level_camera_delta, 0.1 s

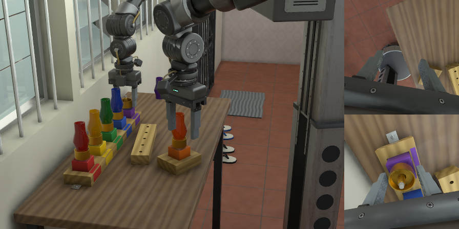R -173 626 1699, 1 100 0, 95 -1 -33, 55. L 24 480 1110, 0 100 0, -70 0 71, 67. Base. Camera 1511, 0 37 93, 100 1 0

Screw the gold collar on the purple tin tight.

R500500500499442500500 L500500500 B500500500
